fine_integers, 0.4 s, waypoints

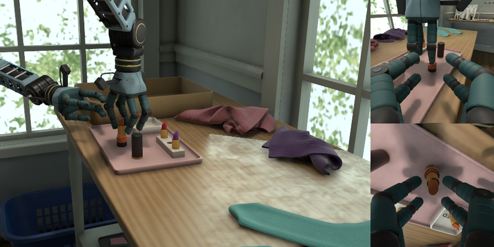R 448 -329 816, -1 5 -100, -15 99 5, 29, tips 19 -23 131, 19 23 131, -19 22 131, -19 -23 131. L 411 -234 841, 19 -98 -7, -98 -19 0, 37, tips 18 27 131, 19 -27 131, -19 -26 131, -19 26 131. Camera -101 -1163 1126, 63 72 -29, 75 -66 2
44792,-32884,81650,2350,-31296,-761,2901,1857,-2267,13113,1857,2254,13097,-1857,2213,13095,-1857,-2251,13085,41118,-23393,84083,14011,-11595,13112,3686,1822,2652,13092,1857,-2654,13053,-1857,-2579,13062,-1857,2570,13063

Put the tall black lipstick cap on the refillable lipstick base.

44520,-34498,85955,2349,-31302,-680,3501,1858,-2567,13113,1857,2554,13097,-1857,2509,13095,-1857,-2548,13085,41126,-23390,84085,14011,-11593,13113,3716,1817,2646,13096,1857,-2676,13049,-1857,-2576,13042,-1857,2533,13040
